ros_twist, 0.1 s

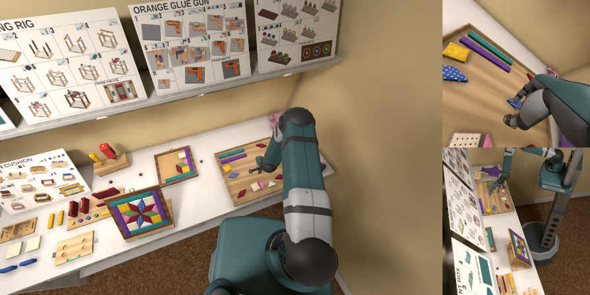R 534 33 76, -9 -9 -99, 98 16 -11, 18, tips 15 23 124, 15 70 125, 6 43 74. Base. Head 9 56. Camera 10 184 1045, 55 9 -83, 15 -99 0

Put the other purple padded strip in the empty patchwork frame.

twist: {linear: {x: 0.110, y: 0.205, z: 0.008}, angular: {x: -0.07, y: -0.17, z: 0.48}}
gripper: {position: 0.015}
thumb: {thumb_x: 0.000, thumb_y: 0.000, thumb_z: 0.000}
index: {index_x: 0.000, index_y: 0.010, index_z: 0.007}
middle: {middle_x: 0.000, middle_y: 0.000, middle_z: 0.017}
cmd_vel: {linear: {x: 0.000, y: 0.000}, angular: {z: 0.00}}
head: {pan: 0.00, tilt: 0.00}
